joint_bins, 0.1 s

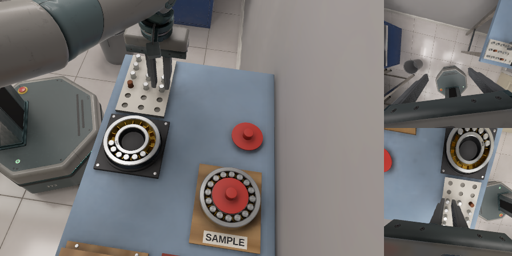R joints 102 61 -114 107 -88 75 -24, 562 -394 47, 0 0 -100, -93 36 0, 22. L joints 109 15 -90 103 -71 91 -92, 520 -13 252, 0 0 -100, 0 -100 0, 128. Torso joints 693. Camera 511 -854 620, 15 48 -87, 97 -23 4

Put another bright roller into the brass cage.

128 128 128 128 128 128 128 43 128 128 128 128 128 128 128 255 128
